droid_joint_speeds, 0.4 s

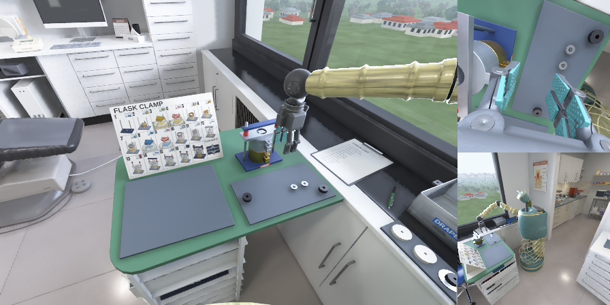R joints 123 49 54 106 -73 -75 -59, 731 -275 178, 1 0 -100, -96 -29 -1, 55. Torso joints 542. Base. Head -5 40. Camera 135 -8 655, 76 -7 -64, -9 -100 0

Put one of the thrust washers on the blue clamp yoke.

[-0.04, 0.29, -0.17, 0.38, -0.31, 0.16, 0.16, 0.51, 0.004, 0.000, 0.000, 0.000, 0.00, 0.00]
